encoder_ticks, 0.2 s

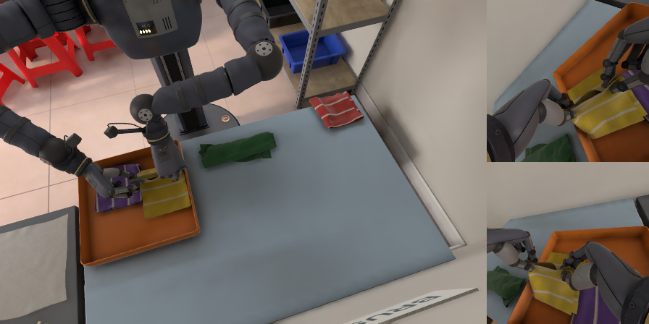R joints 108 62 -145 113 75 4 80, 492 -180 93, -9 79 -61, 99 -1 -15, 0, tips 16 40 123, 24 53 125, 6 52 124, -10 43 56, -22 42 51. L joints 84 6 -95 94 55 -87 88, 498 -76 99, -16 6 -99, -99 1 16, 0, tips 16 -36 126, 24 -49 125, 5 -47 125, -10 -43 56, -22 -42 51. Torso joints 656. Base. Camera 900 44 847, -44 11 -89, 30 95 -3
3278,2751,400,3330,2903,2090,2953,0,16,40,123,24,53,125,6,52,124,-10,43,56,-22,42,51,2998,2113,971,3113,2676,1057,3053,0,16,-36,126,24,-49,125,5,-47,125,-10,-43,56,-22,-42,51,656,0,0,2048

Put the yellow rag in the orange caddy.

3272,2721,382,3300,2884,2116,2989,0,16,50,119,22,48,122,6,48,122,-10,43,55,-21,41,51,2989,2108,968,3081,2679,1074,3031,0,17,-57,119,21,-40,122,5,-39,121,-11,-42,56,-21,-41,51,659,0,0,2048
